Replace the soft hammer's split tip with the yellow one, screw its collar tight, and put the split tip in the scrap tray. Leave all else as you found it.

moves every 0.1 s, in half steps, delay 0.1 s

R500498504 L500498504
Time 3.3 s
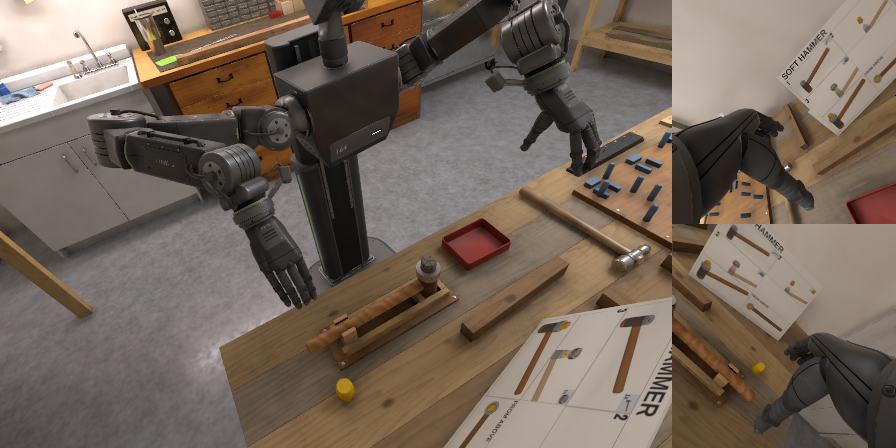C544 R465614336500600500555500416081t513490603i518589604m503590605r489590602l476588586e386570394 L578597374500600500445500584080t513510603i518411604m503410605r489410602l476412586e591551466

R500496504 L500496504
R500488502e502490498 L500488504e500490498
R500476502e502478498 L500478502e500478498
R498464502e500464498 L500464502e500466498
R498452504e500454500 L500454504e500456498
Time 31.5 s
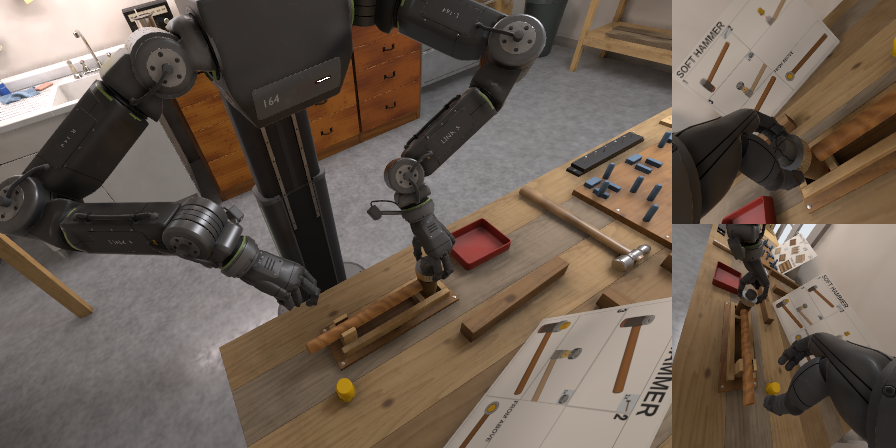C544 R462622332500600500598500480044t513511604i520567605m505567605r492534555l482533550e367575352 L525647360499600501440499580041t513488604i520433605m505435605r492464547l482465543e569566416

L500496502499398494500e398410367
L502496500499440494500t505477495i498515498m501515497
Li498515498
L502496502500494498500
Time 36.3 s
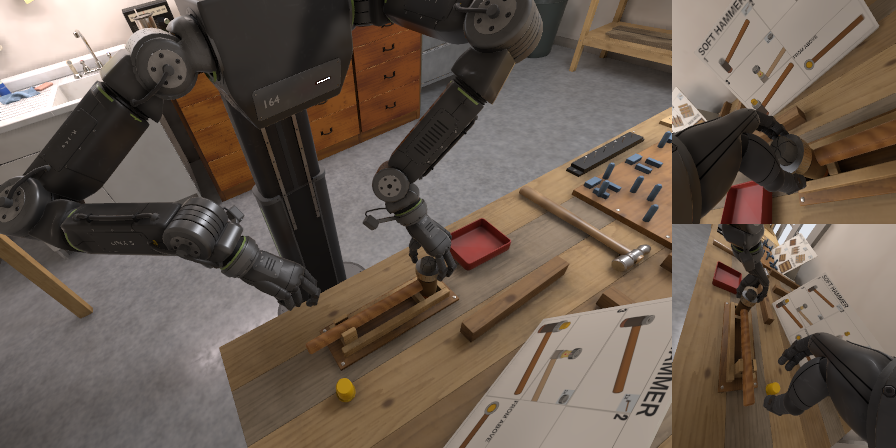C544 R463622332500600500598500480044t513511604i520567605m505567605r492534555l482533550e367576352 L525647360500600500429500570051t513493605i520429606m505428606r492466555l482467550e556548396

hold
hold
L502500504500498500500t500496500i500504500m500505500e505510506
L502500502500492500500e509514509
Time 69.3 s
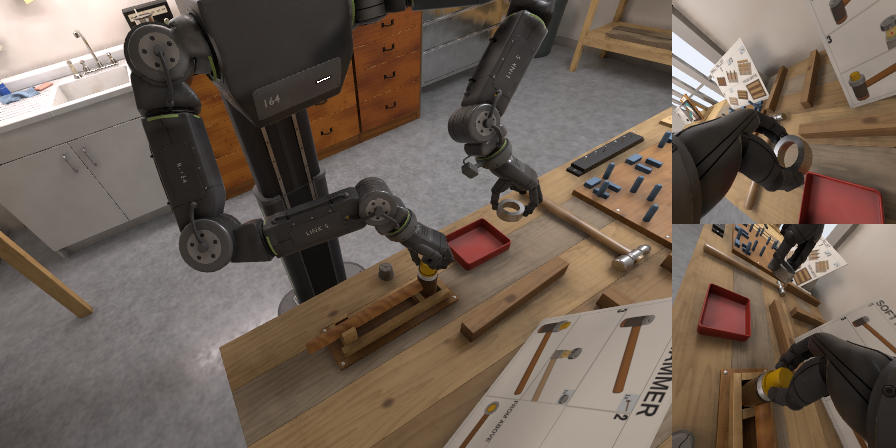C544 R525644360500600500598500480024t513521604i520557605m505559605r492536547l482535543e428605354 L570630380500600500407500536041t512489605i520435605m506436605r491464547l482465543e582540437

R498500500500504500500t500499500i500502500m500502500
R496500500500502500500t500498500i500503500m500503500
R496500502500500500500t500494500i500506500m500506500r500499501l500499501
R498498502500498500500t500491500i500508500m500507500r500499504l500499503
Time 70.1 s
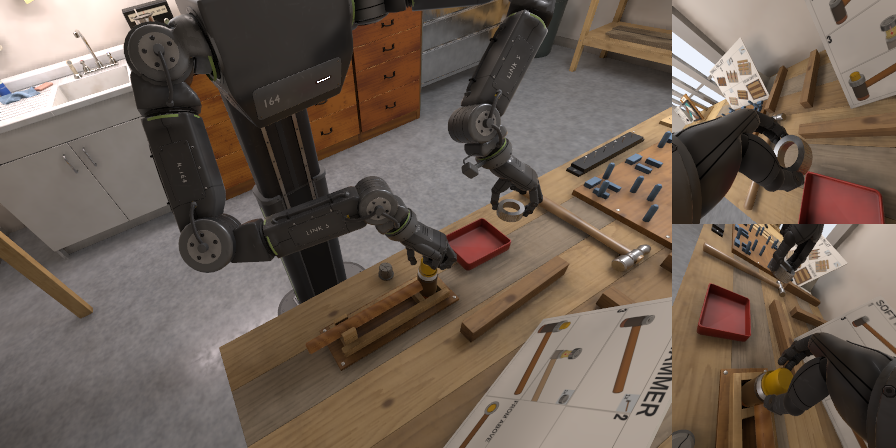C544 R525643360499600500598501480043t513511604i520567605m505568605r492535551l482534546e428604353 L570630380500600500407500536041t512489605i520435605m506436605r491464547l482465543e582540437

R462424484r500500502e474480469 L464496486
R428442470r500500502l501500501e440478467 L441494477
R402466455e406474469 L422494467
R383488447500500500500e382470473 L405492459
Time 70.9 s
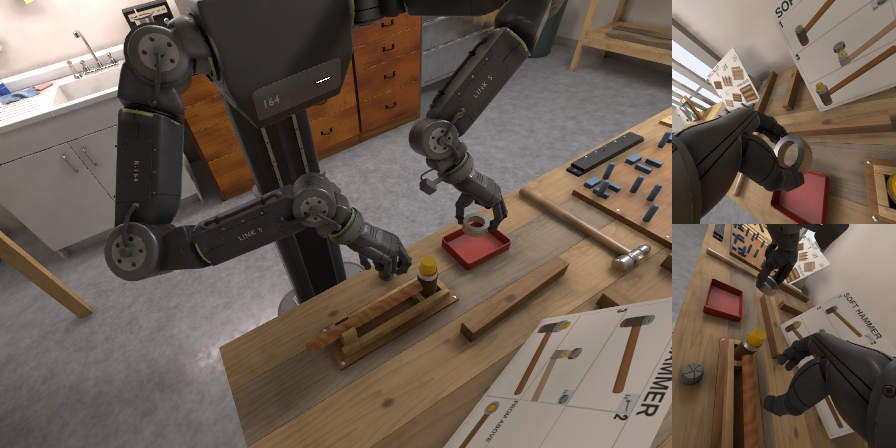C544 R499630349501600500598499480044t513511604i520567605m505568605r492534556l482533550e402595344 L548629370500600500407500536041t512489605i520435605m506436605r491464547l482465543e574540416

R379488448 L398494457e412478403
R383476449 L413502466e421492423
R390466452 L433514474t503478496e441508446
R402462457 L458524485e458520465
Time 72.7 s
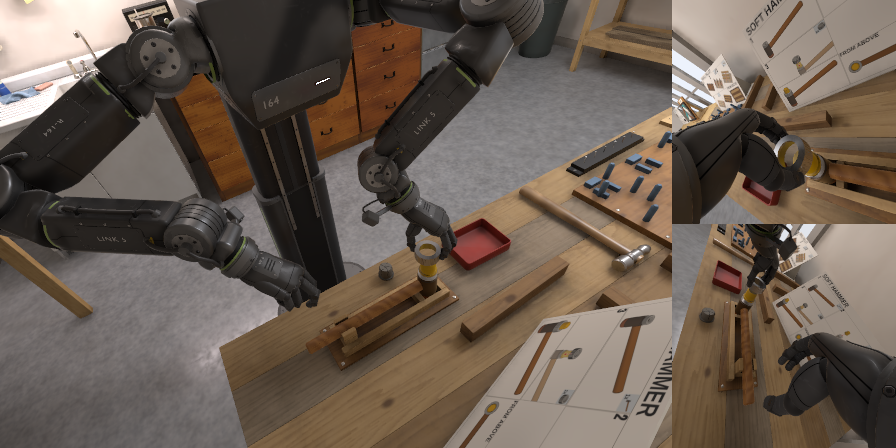C544 R462622332500600500598500480044t513511604i520567605m505568605r492534556l482533550e367564345 L525634360500600500407500536041t513489605i520435605m506437605r491464547l482465543e553540393

L502502502
L504512504
L507524505
L507530505
L504532504
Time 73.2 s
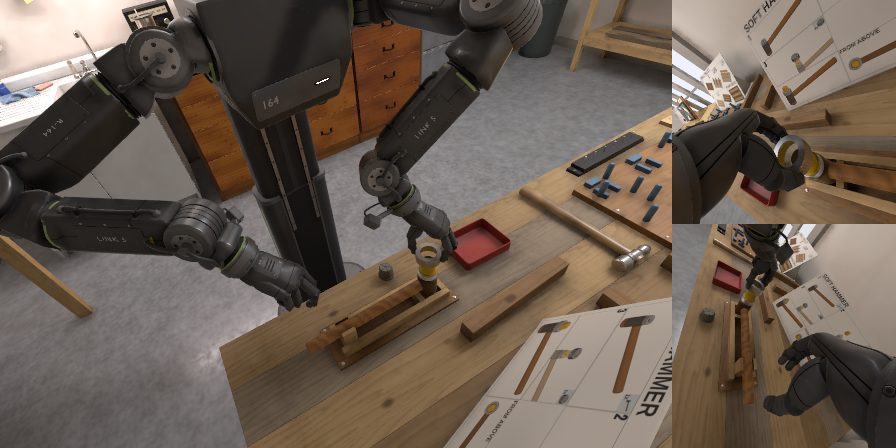C544 R462622332500600500598500480044t513511604i520567605m505568605r492534556l482533550e367564345 L526636360500600500407500536041t513489605i520435605m506437605r491464547l482465543e553542393

L500528502
L500524502
L500522504
L500520504
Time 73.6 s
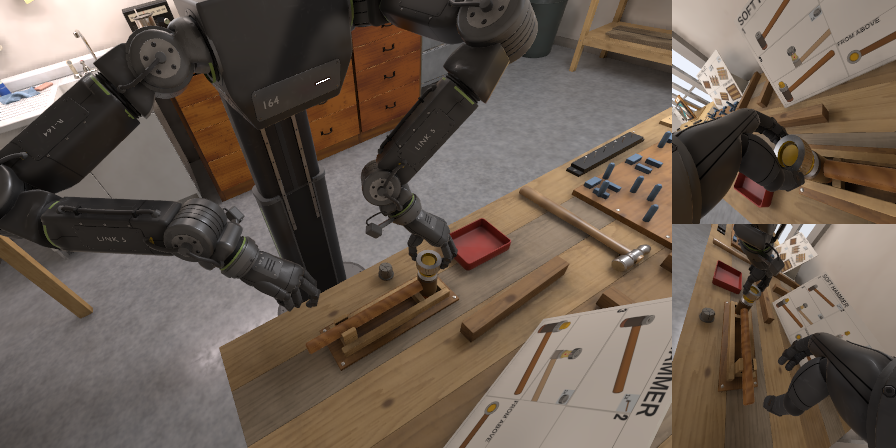C544 R462622332500600500598500480044t513511604i520567605m505568605r492534556l482533550e367564345 L526642360500600500407500536041t513489605i520435605m506437605r491464547l482465543e553546393

L500518504e491510495
L500516502
L500514502
L500512504
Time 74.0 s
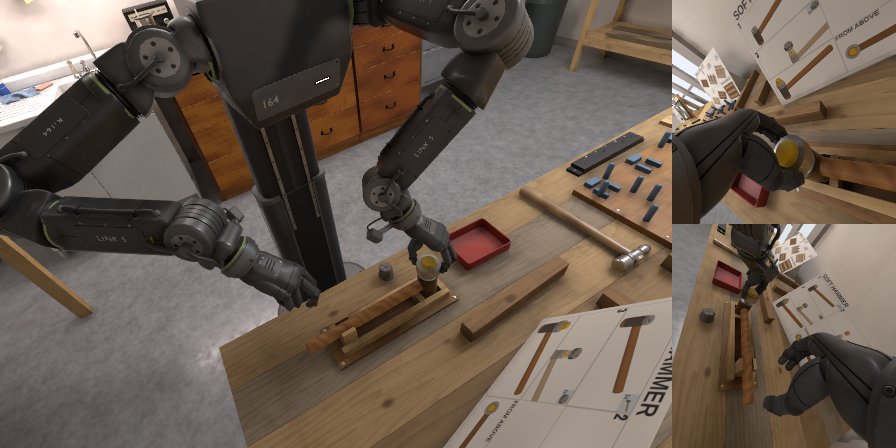C544 R462622332500600500598500480044t513511604i520567605m505568605r492534556l482533550e367564346 L526645360500600500407500536041t513489605i520435605m506437605r491464547l482465543e551548392

hold
L500502504
hold
hold
L502498502500516500500e511504509
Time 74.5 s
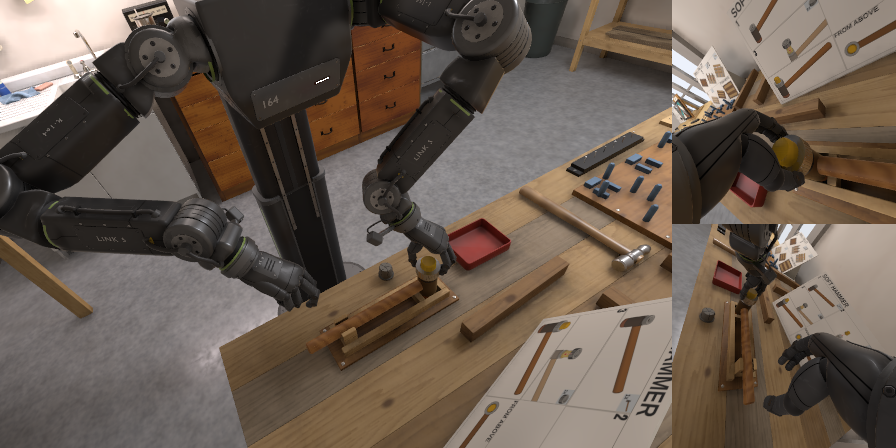C544 R462622332500600500598500480044t513511604i520567605m505568605r492534556l482533550e367564346 L526647360500600500407500536041t513489605i520435605m506437605r491464547l482465543e551550392

L502498502500534500500e524508519
L502498500500558500500e545514537
L502500500500576500500e556516550
L500500500500598502500t500478496e570514568
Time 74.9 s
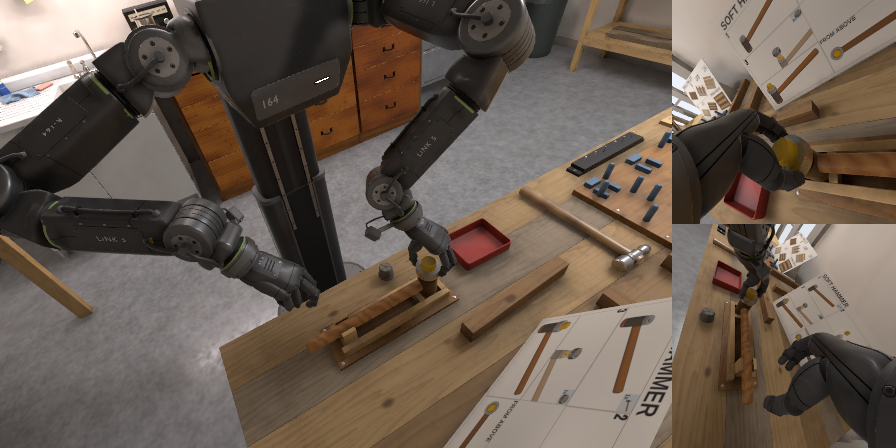C544 R462622332500600500598500480044t513511604i520567605m505568605r492534556l482533550e367564345 L526647360500600501415500552041t513489605i520435605m506437605r491464547l482465543e555551395

L498500500498614502500e579518588
L498500498498624502500e580524603
L498500500498628500500e570520603
L496500500498630500500e552508583
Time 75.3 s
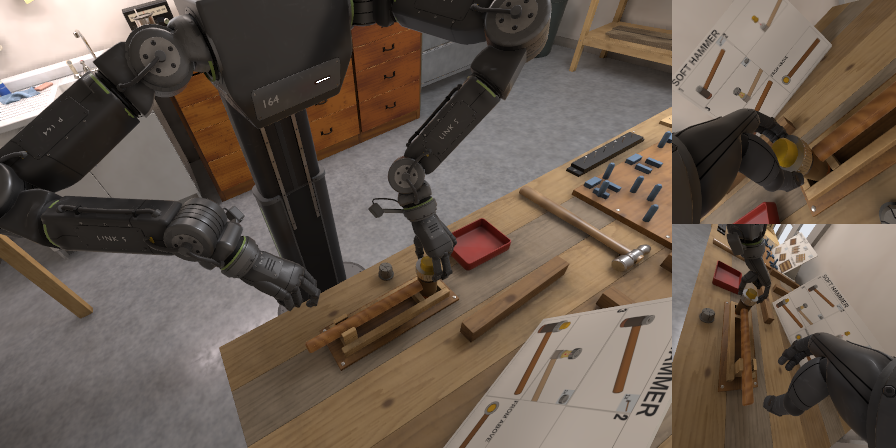C544 R463622332500600500598500480044t513511604i520567605m505568605r492534556l482533550e367564346 L526647359500600501463499593041t511489605i519435605m505437605r491464547l482465543e568554409

L496500500498630502500e527482539
L492500501498630502500
L492498499498628504500
Re500502500 L492496499498622502500e453436421
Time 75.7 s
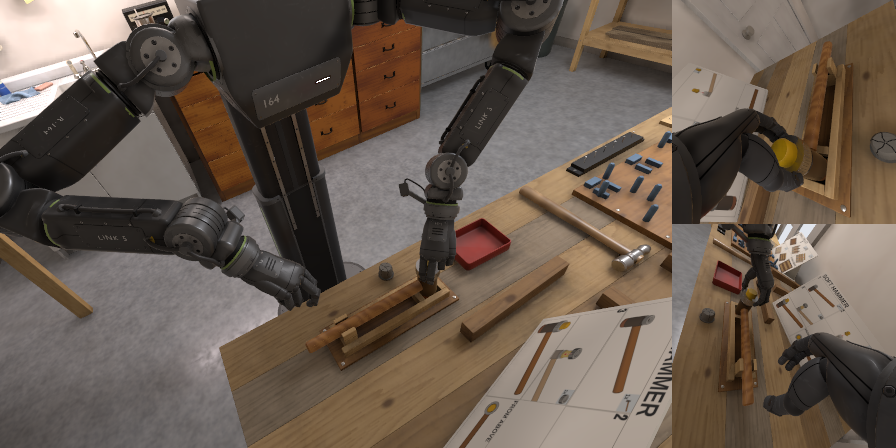C544 R463622332500600500598500480044t513511604i520567605m505568605r492534556l482533550e367564346 L525647359501600500540499592041t511489604i519435605m505437605r491464547l482465543e574551417

Re500502500 L494496501500616502500t504476496e452466433
Re500502500 L494498505502618500500e462502452
L493498507502622500500e470530467
L493498509502626498500e473560473
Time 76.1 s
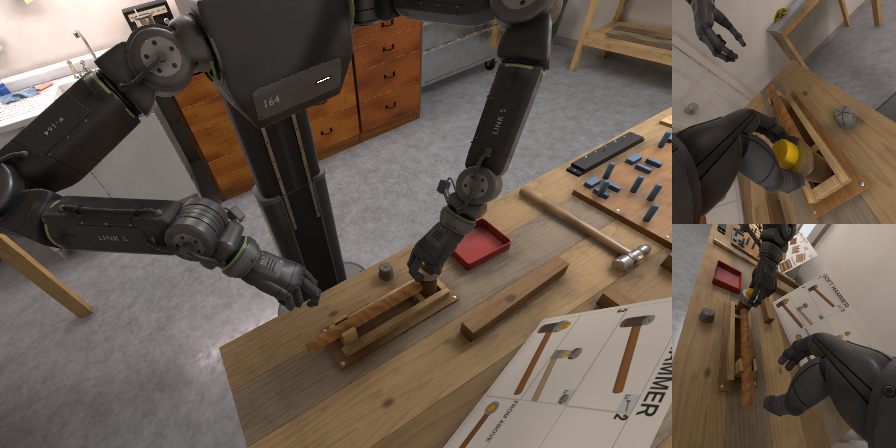C544 R463622332500600500598500480044t513511604i520567605m505568605r492534556l482533550e367564346 L524647359499600499591501541041t512491605i519437605m505438605r491464547l482465543e567544406

L495498509502628498500e469572477
L497500508502628498500e459576473
L499500508502626498500e445558462
L499500508502626498500e432534448
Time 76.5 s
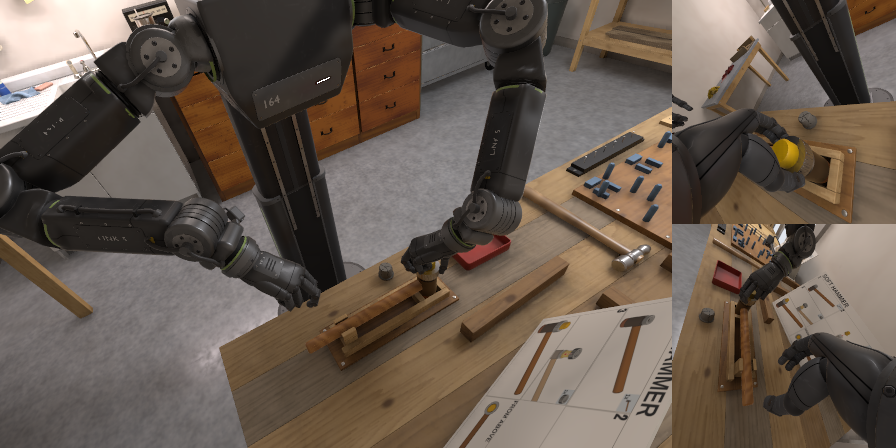C544 R463622332500600500598500480044t513511604i520567605m505568605r492534556l482533550e367564346 L524647359500600499594500465041t512491605i519436605m505438605r491464547l482465543e562554402

L499498508502626500500t502477496m500509497e425514442
L501498508502628500500e423498442
L501498508502628500500e423482446
L503498508502628498500e428472452
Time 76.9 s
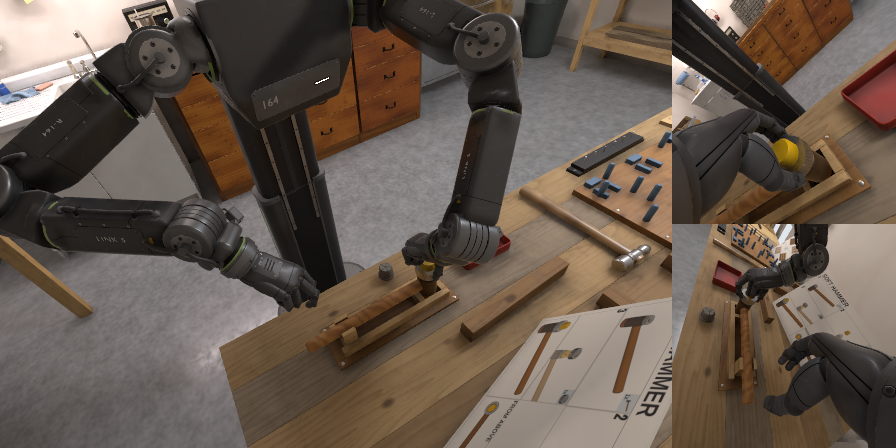C544 R462622332500600500598500480044t513511604i520567605m505568605r492534556l482533550e367564346 L524647360499600499534500406041t513491605i519436605m505438605r491464547l482465543e547556391

L503498508502628498500
L505498507502628498500e459476475
L505498507502630500500t501476495e481480488
L507498505500630500500e498486496
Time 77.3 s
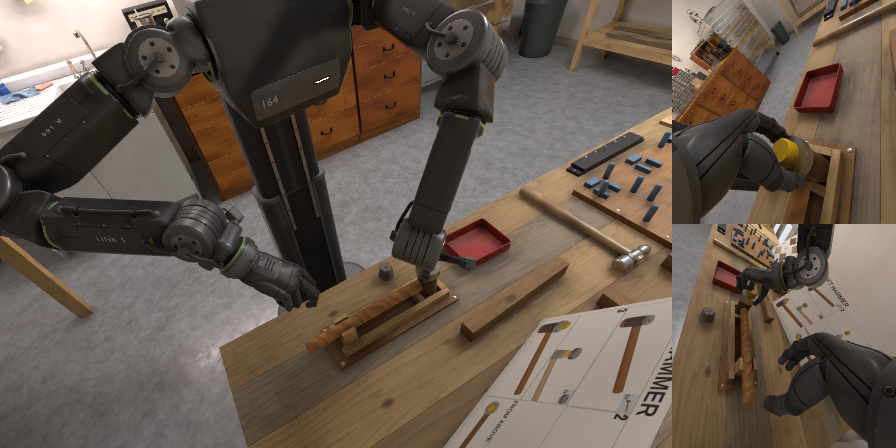C544 R462622332500600500598500480044t513511604i520567605m505568605r492534556l482533550e367564346 L524647361500600500467500406041t513491605i519436605m505438605r491464547l482465543e540552386

L506498503500628500500e513494505
L504498502500628498500e523496511
L504498500500628498500t500477496m500508497
L502498500500628500500e528478513
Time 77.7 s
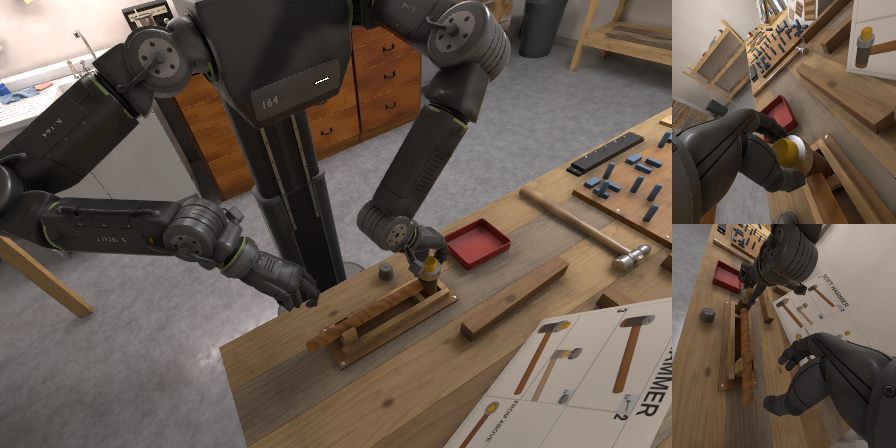C544 R462622332500600500598500480044t513511604i520567605m505568605r492534556l482533550e367564346 L526647361500600500410500457041t513491604i519436605m505438605r491464547l482465543e542550387

L502498500500628500500t499478496i500507499e530476515
L500498500500628500500e556492534
L500498500500628502500e579510555
L500498500498598502500e573520556
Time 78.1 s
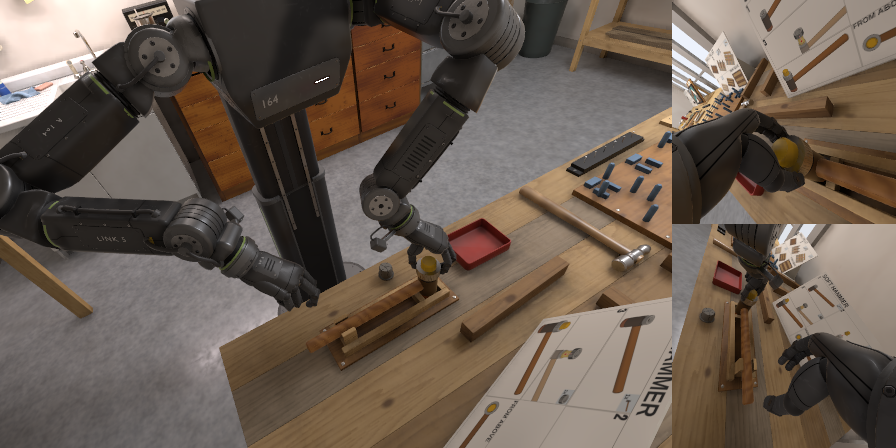C544 R462622332500600500598500480044t513511604i520567605m505568605r492534556l482533550e367564346 L526647360500600501406500533041t512490604i520435605m505437605r491464547l482465543e548547390

L500498502498556500500t501478496i499509499m500510497
L498498502
hold
hold
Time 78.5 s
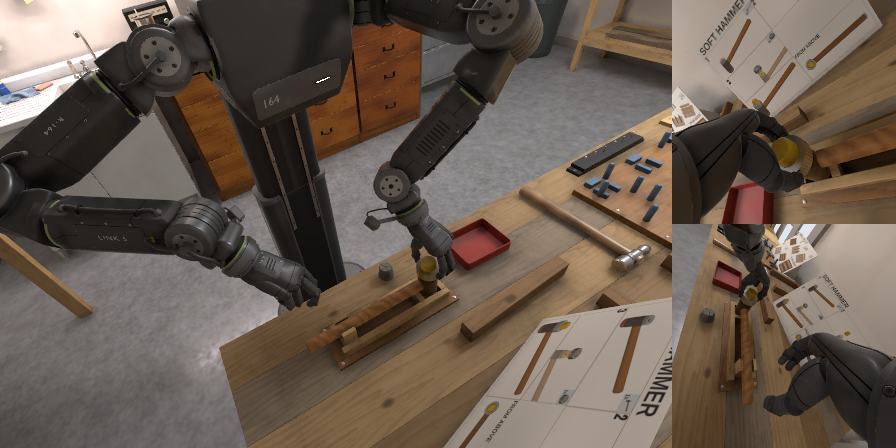C544 R463622332500600500598500480044t513511604i520567605m505568605r492534556l482533550e367564346 L526647360501600500428500570041t512490604i520435605m506437605r491464547l482465543e557549397

L494498503498498502500t501481497i499508499m500509498e505510506
L492498503500492502500t501491499i499504499m500504499e505514506
L492498503500476500500t501500500i500499500m500501500e496524500
L494498503500454500500t501502500m500500499e487526493
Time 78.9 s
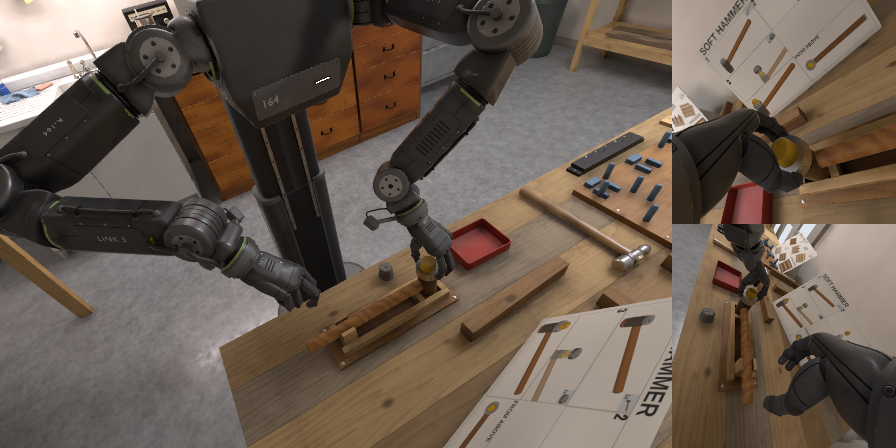C544 R463622332500600500598500480044t513511604i520567605m505568605r492534556l482533550e367564346 L526647360500600500427500569041t511489604i520435605m506436605r491464547l482465543e558550397

L494500503500420500500t501502500i500499500m500499500e461520472
L496500502500392500500t501503500i500499500m500499500e436494451
L496500504500374500500t501504500i500497500m500498500e421480443
L496496502500368500500t501502500i500495500m500495499r500501504l500501503e422482449
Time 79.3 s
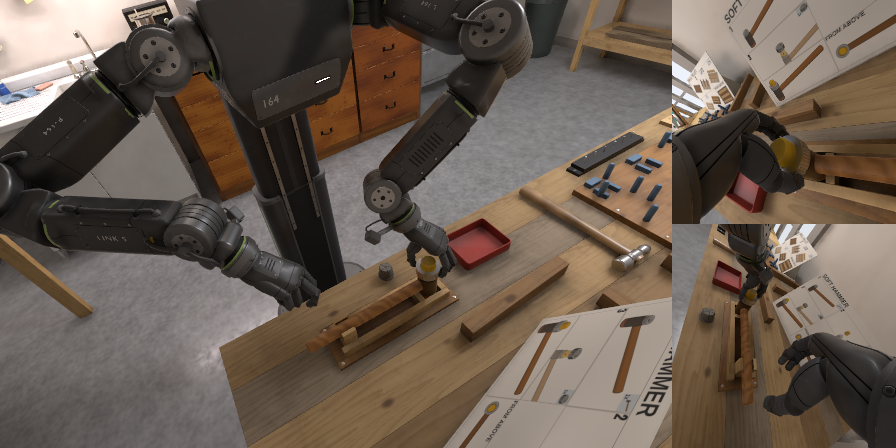C544 R462622332500600500598500480044t513511604i520567605m505568605r492534556l482533550e367564346 L525647360500600500403500525047t511492604i520432605m506432606r491464547l482465543e548552391

L498496502500366498500i500497500r500501503e433490461
L498496502500366498500t501499500r500502506l501502505e451498475
L498498502500366500500m499500500r500500503l500500503e466508484
L498498502500366500500r500500503e481510494
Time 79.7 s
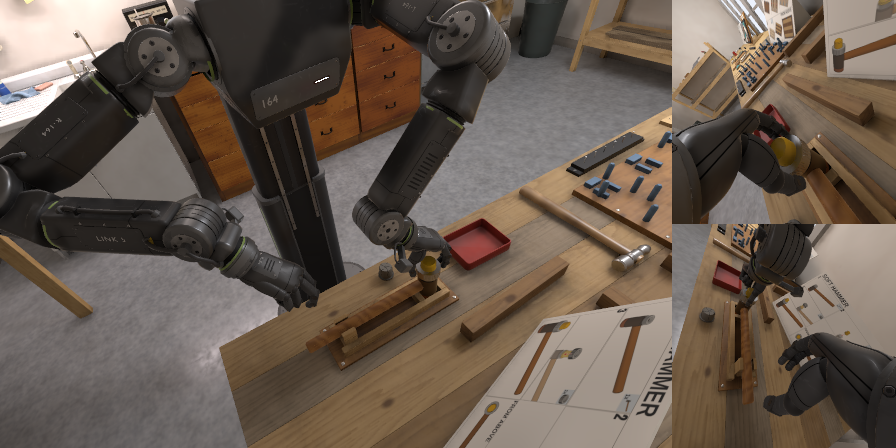C544 R462622332500600500598500480044t513511604i520567605m505568605r492534556l482533550e367564346 L525647360500600500410500455053t512494604i520428605m506428605r491465551l482466546e541551386

L500498502500368500500r500500502l500500501e496516500
L498498502500368500500l500500501
L498498502500368502500
L500498502500366502500r500500501l500500501
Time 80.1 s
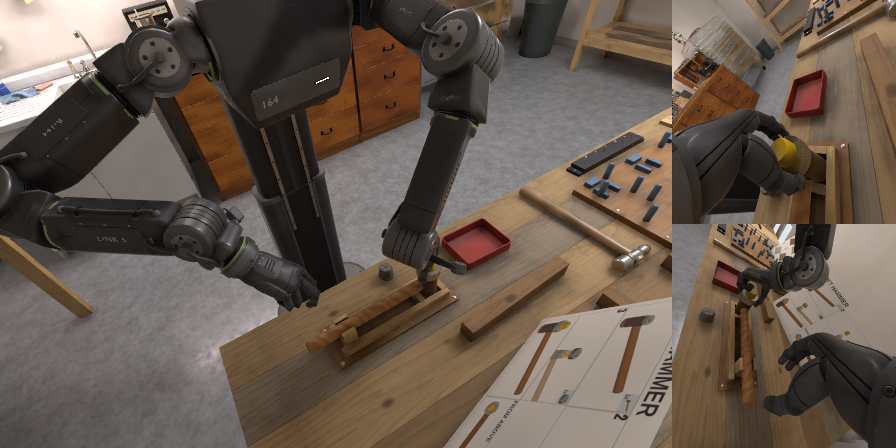C544 R462622332500600500598500480044t513511604i520567605m505568605r492534556l482533550e367564346 L525647360501600500480500402052t513493604i520428605m505429605r491466554l482466548e541554387

L502498502500366502500
L502498502500366500500
L500500504500366500500r500501501e584520567
L500498504500366502500
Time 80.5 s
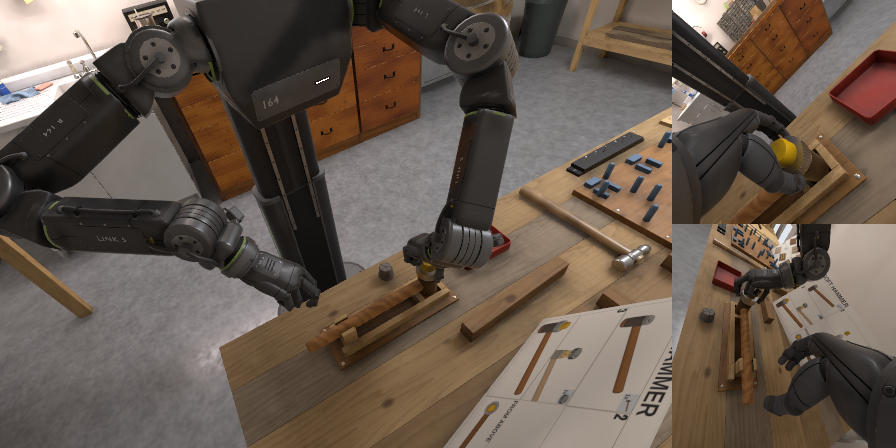C544 R463622332500600500598500480044t513511604i520567605m505568605r492534556l482533550e367564346 L525647360501600500549500413052t513493604i520428605m505429605r491466555l481466549e550557393

L502498504498366502500
L502498502498366502500
L500498502498366502500
L500496502498366502500
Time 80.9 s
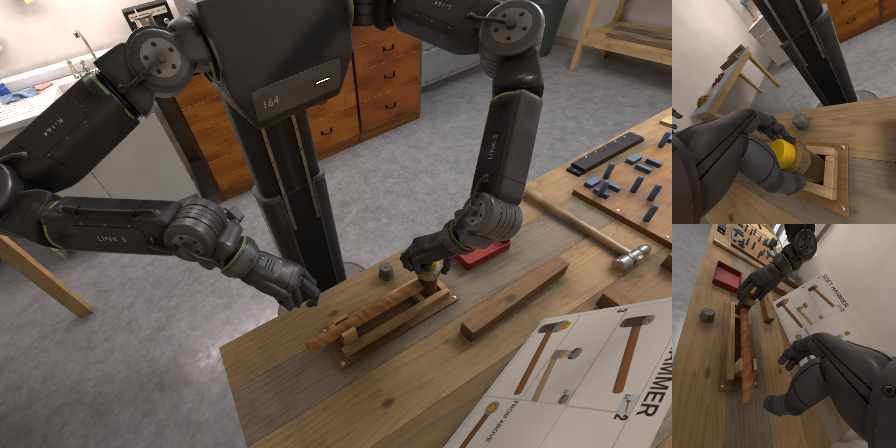C544 R463622332500600500598500480044t513511604i520567605m505568605r492534556l482533550e367564346 L525647360501600500597499475052t513493604i520428605m505429605r491467556l481466549e565557406

L498496502498366502500
L496496502498372502500
L498496502498400504500
Re502502500 L500496502498430502500e490460481
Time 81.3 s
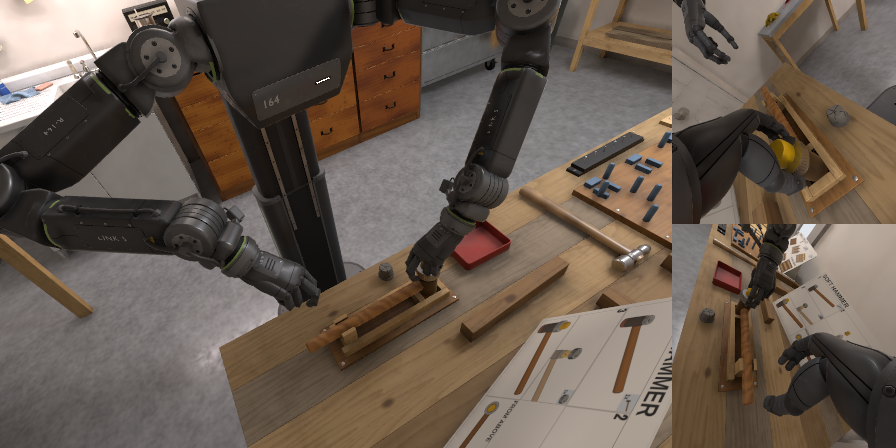C544 R463622332500600500598500480044t513511604i520567605m505568605r492534556l482533550e367564346 L524647360501600501585499552052t513493604i520428605m505429605r491467556l481466549e571548412

L502498504498452500500
L505500506500460498500
L505500506500462498500e500500500
L500500504500462500500
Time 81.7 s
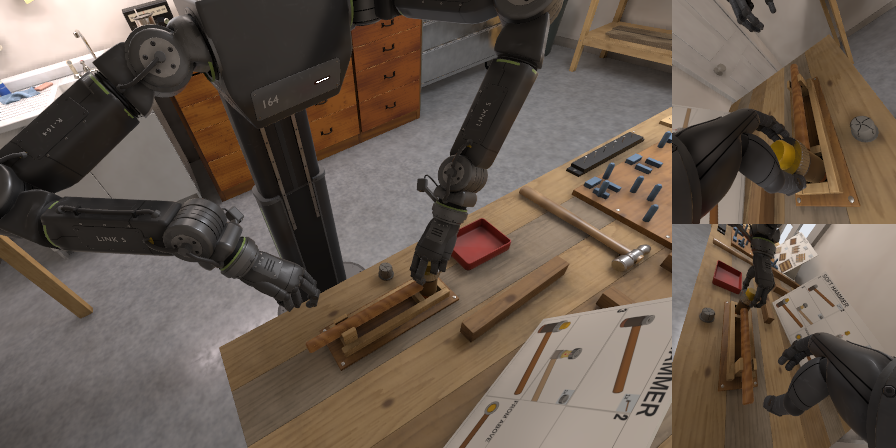C544 R462622332500600500598500480044t513511604i520567605m505568605r492534556l482533550e367564346 L525647360500600500560500580052t513493604i520428605m505429605r491467556l481466549e570543410

L500498502500458500500
L498498500500432500500e512536521
L498498500498400500500e521578544
L500500504500378500500e517622558
